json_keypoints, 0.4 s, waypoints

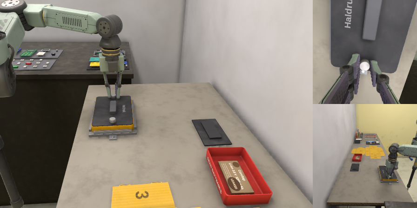R 536 210 60, 0 0 -100, -99 -12 0, 18. Base. Camera 566 -630 459, 14 87 -47, 99 -14 3
{"arm": {"points": [536.3, 210.0, 180.2, 555.1, 212.4, 60.2, 517.3, 207.7, 60.3]}, "base": [0.0, 0.0, 0.000]}

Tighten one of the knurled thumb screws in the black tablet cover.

{"arm": {"points": [536.2, 209.9, 180.2, 547.8, 197.5, 60.2, 524.5, 222.7, 60.2]}, "base": [0.0, -0.1, 0.000]}
